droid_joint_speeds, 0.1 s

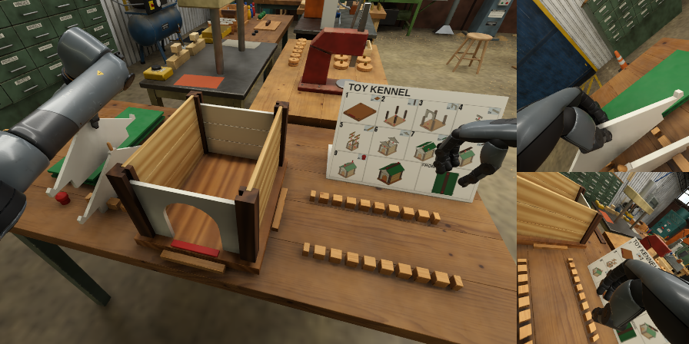R joints 61 123 -59 128 116 -44 -4, 482 -376 243, 0 0 -100, 90 43 0, 23, tips 16 27 124, 25 67 125, 6 66 124, -14 66 121. L joints 66 49 -44 56 34 -98 85, 716 454 208, 0 0 -100, -25 -97 0, 3, tips 17 -36 123, 24 -57 125, 6 -56 124, -13 -55 121. Torso joints 628. Base. Head 0 43. Camera 133 0 569, 73 0 -68, 0 -100 0

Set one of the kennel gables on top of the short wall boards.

[0.00, 0.00, 0.00, 0.00, 0.00, 0.00, -0.01, 0.76, 0.000, 0.000, 0.000, 0.000, 0.000, 0.000, 0.000, 0.000, 0.000, 0.000, 0.000, 0.000, 0.01, 0.00, 0.01, 0.02, -0.01, -0.03, 0.00, 1.00, 0.000, 0.000, 0.000, 0.000, 0.000, 0.000, 0.000, 0.000, 0.000, 0.000, 0.000, 0.000, 0.000, 0.000, 0.000, 0.00, 0.00, 0.00]
